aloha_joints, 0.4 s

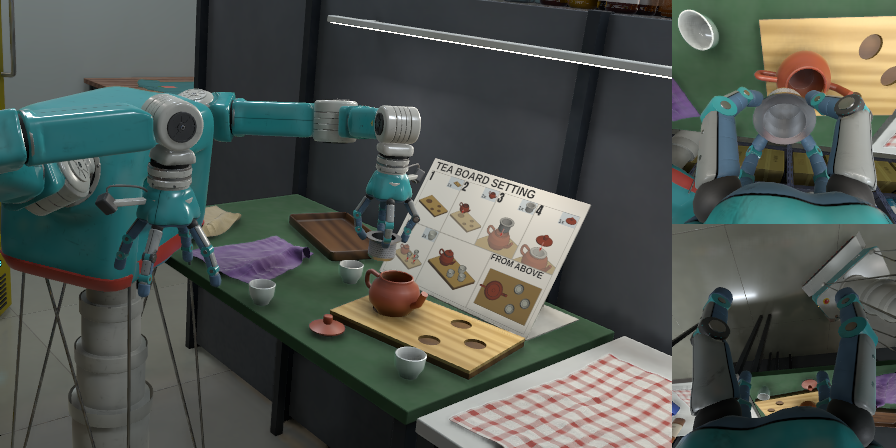R joints 35 107 -9 132 -63 94 138, 292 -381 206, 0 0 -100, 0 100 0, 126, tips 0 -73 123, 72 0 123, 0 72 123, -72 0 123. L joints 95 28 -64 69 -89 101 77, 532 64 163, -1 0 -100, 96 28 -1, 63, tips 0 39 123, 38 0 123, 0 -37 123, -38 0 123. Torso joints 345. Base. Camera 730 -1357 628, -19 93 -30, 97 23 9
[1.653, 0.484, -1.113, 1.199, -1.562, 1.757, 1.336, 0.50, 0.000, 0.039, 0.123, 0.038, 0.000, 0.123, 0.000, -0.037, 0.123, -0.038, 0.000, 0.123, 0.611, 1.864, -0.148, 2.309, -1.093, 1.646, 2.408, 1.00, 0.000, -0.073, 0.123, 0.072, 0.000, 0.123, 0.000, 0.072, 0.123, -0.072, 0.000, 0.123, 0.345, 0.000, 0.000, 0.000]

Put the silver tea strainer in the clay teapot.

[1.717, 0.398, -1.125, 0.953, -1.576, 1.760, 1.194, 0.38, 0.000, 0.030, 0.121, 0.023, 0.000, 0.120, 0.000, -0.024, 0.120, -0.023, 0.000, 0.120, 0.612, 1.863, -0.149, 2.308, -1.092, 1.647, 2.409, 1.00, 0.000, -0.073, 0.123, 0.072, 0.000, 0.123, 0.000, 0.072, 0.123, -0.072, 0.000, 0.123, 0.345, 0.000, 0.000, 0.000]
